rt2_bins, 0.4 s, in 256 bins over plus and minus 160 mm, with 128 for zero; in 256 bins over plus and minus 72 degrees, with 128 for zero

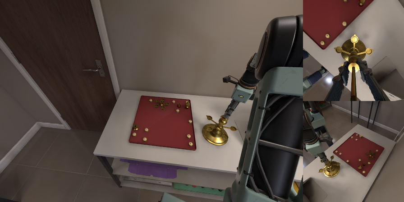R 554 -38 212, 0 1 -100, 98 -22 0, 27. Camera -4 166 727, 66 27 -70, 38 -93 0

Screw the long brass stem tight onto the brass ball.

0 128 128 128 129 128 44 254
